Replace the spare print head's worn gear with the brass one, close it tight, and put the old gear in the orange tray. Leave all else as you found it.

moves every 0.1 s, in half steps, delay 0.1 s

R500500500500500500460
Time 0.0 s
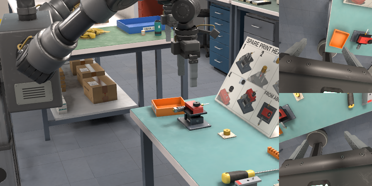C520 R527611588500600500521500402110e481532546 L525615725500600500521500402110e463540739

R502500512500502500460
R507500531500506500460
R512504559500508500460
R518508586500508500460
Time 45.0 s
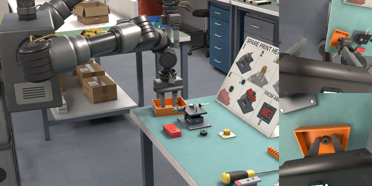C520 R517675690500600500405500468038e492583638 L525615725500600500521500402110e463540739

R500460500
R500438500
R505426493500500500503
R529428462
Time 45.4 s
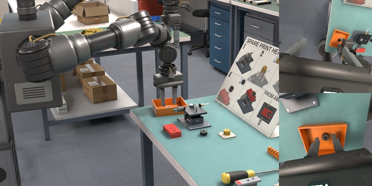C520 R518668690500600500405500468038e492578637 L525615725500600500521500402110e463540739

R553442429
R567458413
R571470408
R567480411
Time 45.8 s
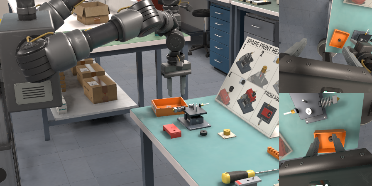C520 R527655679500600500405500468041e497568626 L525615726500600500521500402110e463540739

R567486411
R567492413
R567498411
R570506410
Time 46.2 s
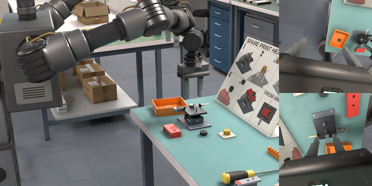C520 R541652660500600500405500467041e502565614 L525615725500600500521500402110e463540739

R570512410
R567520411
R563528416
R557540426
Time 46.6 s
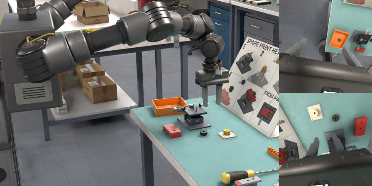C520 R556654641500600500405500468041e505568606 L525615725500600500521500402110e463540739

R550548438
R531546461
R514536482
R502520494
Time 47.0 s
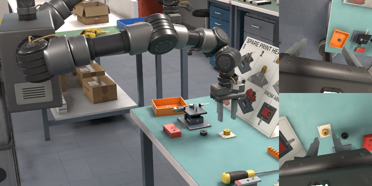C520 R566663628499600500405499468041e507578605 L525615725500600500521500402110e463540739

hold
hold
R500500500
hold
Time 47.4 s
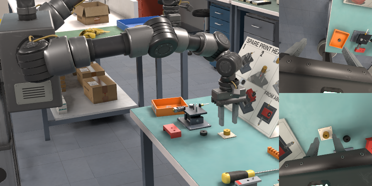C520 R566665628500600500405500468041e507580605 L525615725500600500521500402110e463540739

R500508500
R497518501
R496530500
R498534499
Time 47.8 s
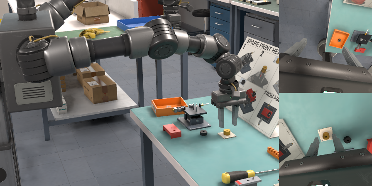C520 R566668628500600500405500468041e507581605 L525615725500600500521500402110e463540739

R500530500
R500524500
R500514500
hold
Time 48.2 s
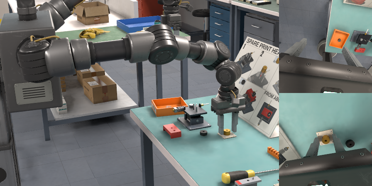C520 R566674627500600500405500468041e508585605 L525615725500600500521500402110e463540739

hold
R500500500500500500460
hold
hold
hold
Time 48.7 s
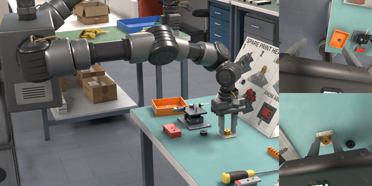C520 R566675627500600500405500468028e508586605 L525615725500600500521500402110e463540739

hold
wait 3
R500486500
R500470500
R498450499
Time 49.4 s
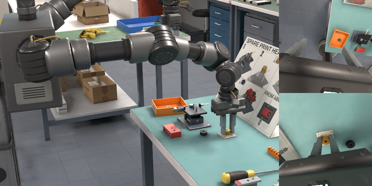C520 R566674628500600500405500468023e508585605 L525615725500600500521500402110e463540739

R494438504
R478432528
R457434551
R442444567
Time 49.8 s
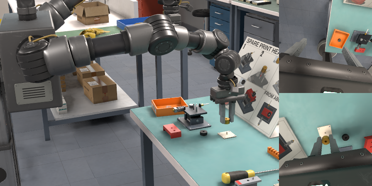C520 R564662629500600500405500468023e507576604 L525615725500600500521500402110e463540739

R438456571e490464509
R436468575
R436478575
R440490570
